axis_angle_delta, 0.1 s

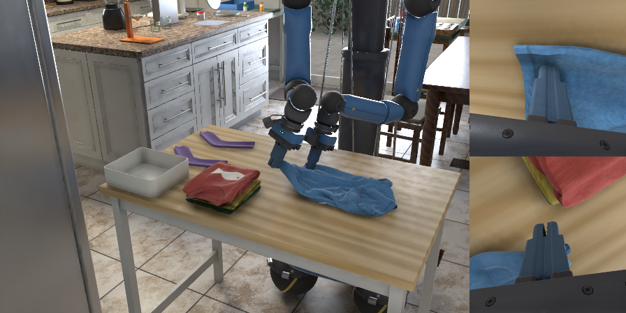R 581 -85 874, 16 -34 -93, -39 -88 26, 2. L 404 -29 798, 22 -22 -95, 35 93 -13, 0. Base. Camera 1814 457 1505, -80 -44 -41, -47 88 -3

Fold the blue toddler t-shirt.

right position: 0.0 0.0 0.0; rotation: -0.76 0.60 -0.25 0.1; gripper: 0.0
left position: 0.0 0.0 -0.2; rotation: 0.07 1.00 0.02 0.1
